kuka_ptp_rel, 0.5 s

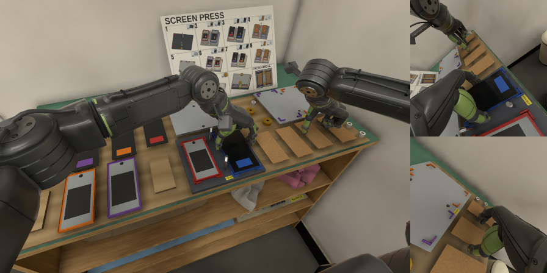R joints 93 76 -96 109 57 -106 118, 412 -491 42, 0 -1 -100, 2 -100 1, 61, tips 15 9 124, 23 85 126, 6 85 125, -10 40 67, -21 39 60. L joints 88 -10 -89 65 98 -57 -18, 431 -230 42, 0 5 -100, 0 100 5, 79, tips 15 0 124, 24 -94 125, 6 -94 125, -10 -40 64, -22 -40 56. Torso joints 294. Base. Head -19 46. Camera 98 -29 464, 66 -22 -72, -32 -95 0

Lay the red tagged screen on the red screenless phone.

L: PTP_REL {A1 0.26, A2 1.31, A3 -0.11, A4 2.83, A5 -0.57, A6 -0.08, A7 1.68}
L: SET_ring({ring_x 0.0, ring_y 0.1, ring_z 0.9})
L: SET_little({little_x 0.8, little_y 0.0, little_z 2.2})
